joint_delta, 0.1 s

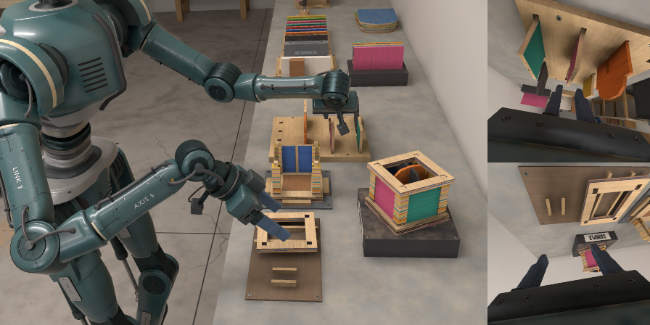R joints 30 38 -29 109 41 -71 14, 553 -197 131, 63 28 -73, -40 92 0, 82. L joints 54 3 -16 46 -31 -110 98, 582 343 95, -13 71 -69, -98 -18 0, 24. Torso joints 486. Base. Camera 759 -1009 758, -27 82 -51, 96 27 -6

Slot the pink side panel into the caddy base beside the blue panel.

L499499500494500506503500
